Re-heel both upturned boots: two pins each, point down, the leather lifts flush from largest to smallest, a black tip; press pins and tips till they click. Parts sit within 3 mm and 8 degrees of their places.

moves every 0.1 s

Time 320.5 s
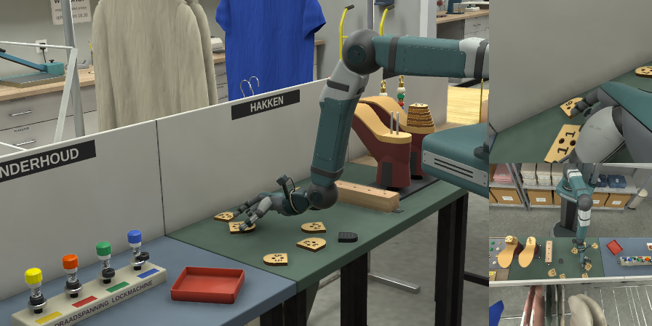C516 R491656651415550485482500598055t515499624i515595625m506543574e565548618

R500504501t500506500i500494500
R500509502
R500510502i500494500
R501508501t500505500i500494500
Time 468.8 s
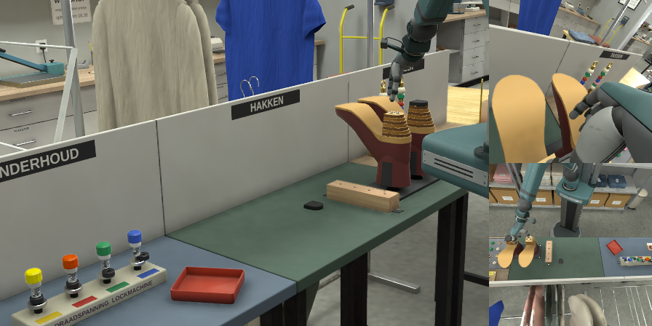C516 R597591720477597502507499600044t515507624i515587625m507544574e627487621

R441500466500474490500
R443507467501475490500
R446515469502476491500
R454532473502480493500
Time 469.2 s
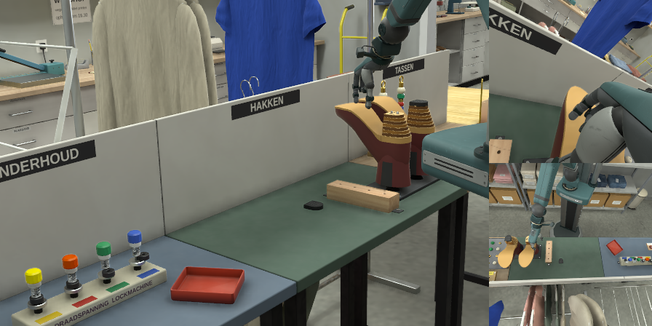C516 R575594706492600498470499595043t515507624i515586626m507544574e618486618

R462546478502484495500
R466554480502486496500
R467554481502487497500
R468553480502488497500
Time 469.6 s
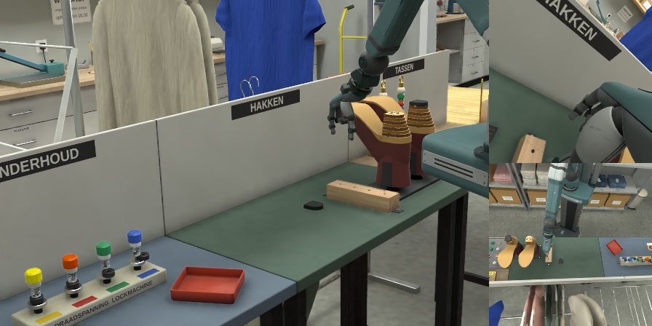C516 R560615698500600500449500586043t515507624i515586626m507544574e607495625

R468554480502489497500
R469553481502489498500
R470553481502489498500
R474550484502491498500
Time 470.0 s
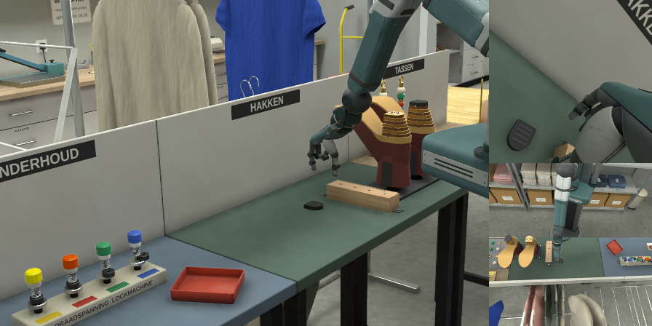C516 R547639690504600503435500576043t515507624i515586626m507544574e595510632

R480544487502493499500
R488533492501496500500
R496521496
R499510499
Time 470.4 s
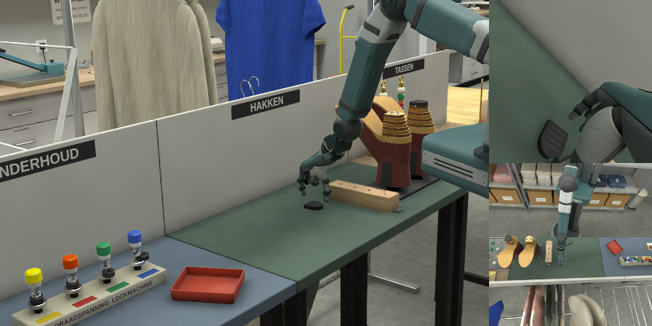C516 R542653686505600505430500572043t515507624i515586626m507544574e588522635

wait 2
R500500499
hold
R500500500
R500503500t500505500i500497499
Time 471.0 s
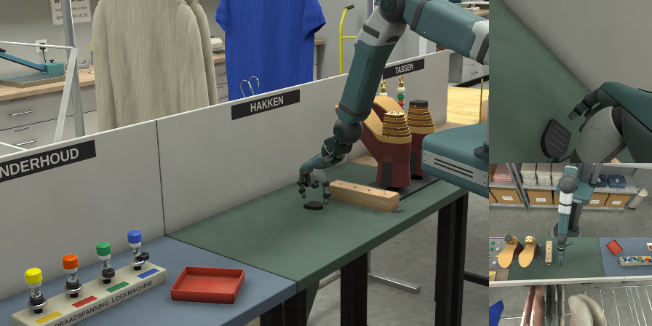C516 R542654686504600505430499572043t515507624i515586626m507544574e588523635

R501507500
R501510500i500496500
R500509500t500504500i500494500
R500506500t500504500
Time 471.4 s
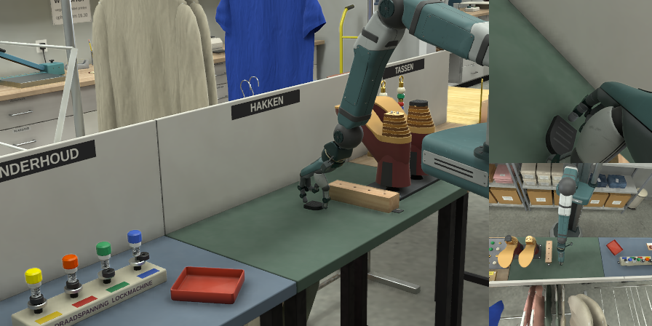C516 R542658686504600505430500572036t515512624i515581625m507544574e587526636

R500503500i500495500
Rt500503500i500495500
Rt500504500
Ri500495500
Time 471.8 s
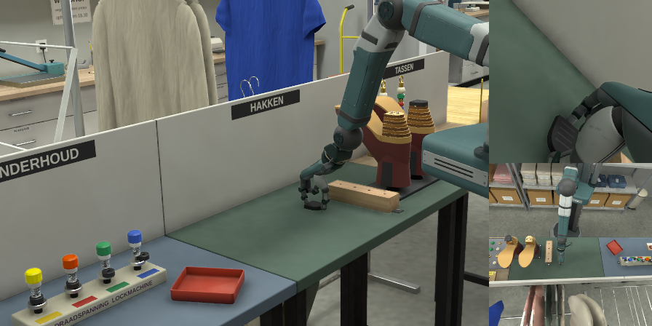C516 R542659686504600505430499572029t515515624i515575625m507544574e587526636

Rt500501500i500499500
Rt501503500i501497500m500500498
Rm500500497
R500500500501498499500t501504500i501495500m500500497
R500500499502495497500m500500497
R499500499505491495500t500505499m500500497
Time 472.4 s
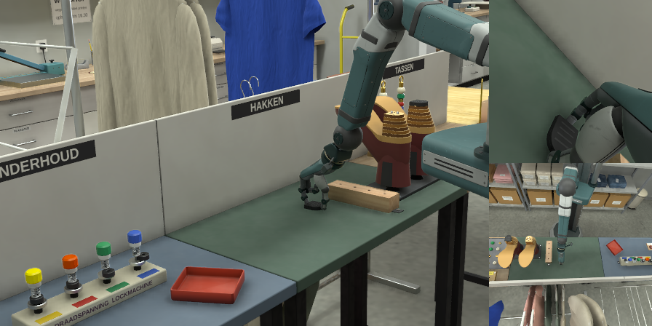C516 R542658686506600507428500569028t515516624i516574626m507544571e587526636

R499500498508486494500
R499500497511483492500i500496499
R499500497513481492500
R500501497513482492500
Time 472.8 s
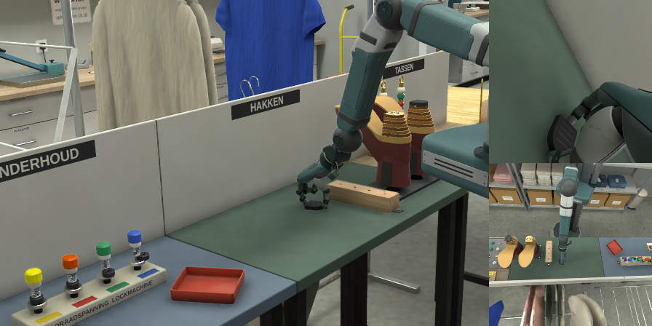C516 R542658686512597521415499553028t515516624i515574626m507544568e586526635

R500501497512485494500
R500501498509489496500
R500500499506494498500
R500500500503497499500
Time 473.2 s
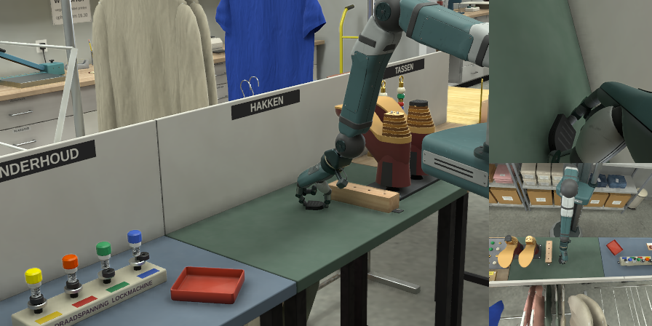C516 R542658686514591540406499534028t515516624i515574625m507544568e585527634

R500500500
hold
hold
Rt500502500i500498500
R500498500t500499500i500499500
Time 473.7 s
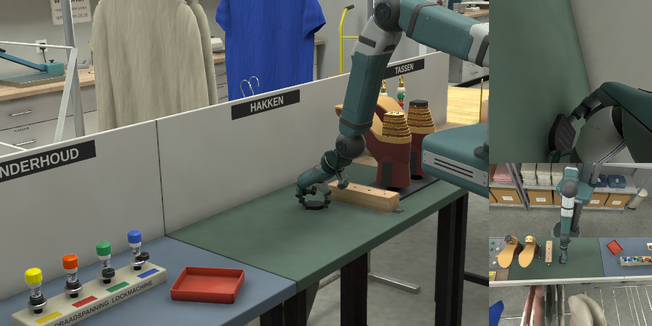C516 R542658686514590541406500533028t515516624i515575625m507544568e584527634

R500492500498502500500t500498500i500502500
R500488501495505502500t500496500i500504500
R500490502491511504500t500492500i500510500m500500502
R500496503486517507500t500494500m500500504
